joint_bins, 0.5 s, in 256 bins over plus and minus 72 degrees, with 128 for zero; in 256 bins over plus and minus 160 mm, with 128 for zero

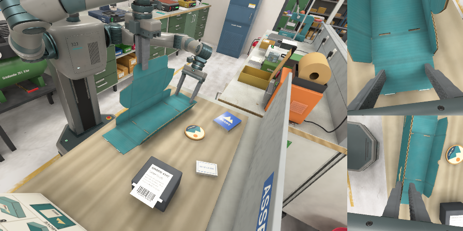R joints 123 14 -94 69 -62 104 -31, 624 -51 278, 2 0 -100, 100 -2 2, 17. L joints 88 45 -77 85 -73 85 -50, 671 223 29, -1 -43 -90, -100 1 0, 90. Torso joints 547. Base. Camera 1092 -506 584, -42 65 -64, 78 62 12

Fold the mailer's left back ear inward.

133 143 131 166 136 120 150 69 128 128 128 128 128 128 128 179 129 128 128 128
